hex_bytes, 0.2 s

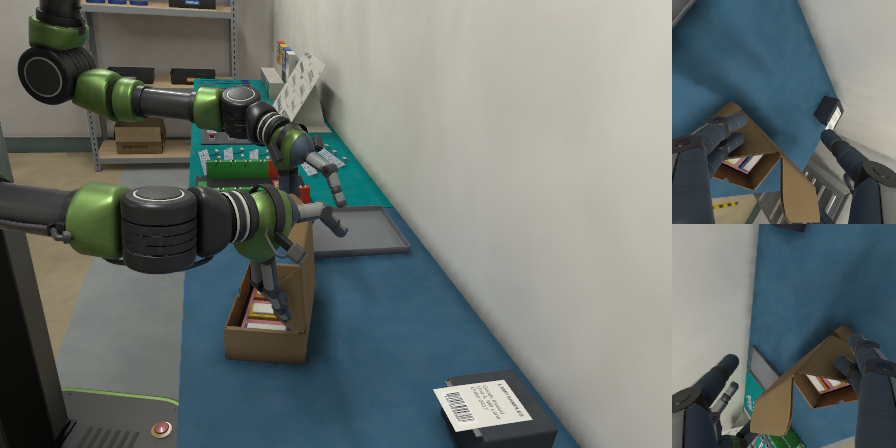R -7 362 599, 53 72 45, -54 69 -47, 111, tips 0 -59 145, 12 77 146, -12 62 146. L -1 371 794, 50 76 -42, 58 -65 -49, 83, tips 0 50 146, 12 -48 146, -12 -52 146. Base. Camera 543, 3 45 89, 100 -7 0

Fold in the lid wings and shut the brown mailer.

7BF7EB81681C7B97C120D8008008008008008008008008007C180E8148037EA8185D780080080080080080080080C807800800800
